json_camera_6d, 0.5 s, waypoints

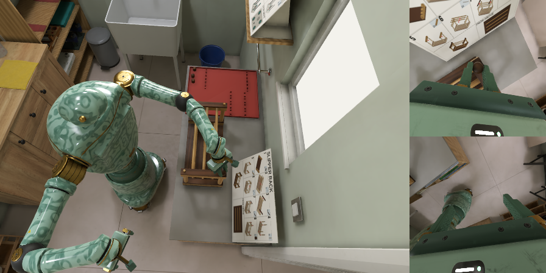R -311 428 879, -4 42 90, -35 84 -41, 110. L 85 167 1092, 20 63 75, -74 59 -31, 23. Base. Camera 1297, 3 -43 -90
{"right": {"position": [-0.311, 0.428, 0.879], "rotation": [0.938, 0.327, -0.116, -0.345, 0.845, -0.409], "gripper": 0.110}, "left": {"position": [0.085, 0.167, 1.092], "rotation": [0.639, 0.496, -0.588, -0.743, 0.594, -0.307], "gripper": 0.023}, "base": [0.000, 0.000, 0.000]}

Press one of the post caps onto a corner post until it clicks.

{"right": {"position": [-0.311, 0.428, 0.879], "rotation": [0.938, 0.327, -0.117, -0.345, 0.844, -0.411], "gripper": 0.110}, "left": {"position": [0.085, 0.173, 1.105], "rotation": [0.640, 0.495, -0.588, -0.743, 0.594, -0.308], "gripper": 0.000}, "base": [0.000, 0.000, 0.000]}
